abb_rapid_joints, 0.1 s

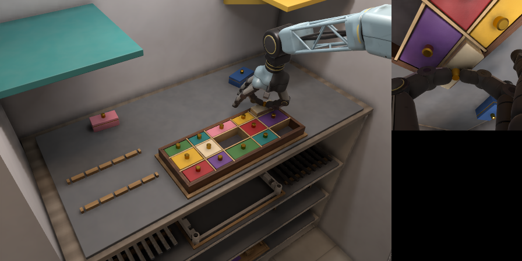R joints 10 23 -14 97 2 51 -41, 710 -265 76, 13 -13 -98, 95 31 8, 8, tips 0 -19 157, 30 95 176, 0 13 159, -30 95 176. Torso joints 312. Camera 316 611 793, 46 -58 -67, -78 -63 0
MoveAbsJ [9.7,23.3,-14.1,96.5,1.9,51.2,-41.2], vmax, fine, tool0;
g_MoveTo 8.5;
Set_thumb [0.0,-18.6,156.6];
Set_index [30.3,94.8,176.5];
Set_middle [0.0,13.2,159.3];
Set_ring [-30.3,95.0,176.2];
Set_torso [312.5];

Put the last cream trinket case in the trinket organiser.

MoveAbsJ [8.8,25.5,-14.5,94.7,0.4,53.5,-40.0], vmax, fine, tool0;
g_MoveTo 0.0;
Set_thumb [0.0,-8.4,151.3];
Set_index [30.3,95.6,176.0];
Set_middle [0.0,-4.0,149.8];
Set_ring [-30.3,94.9,176.3];
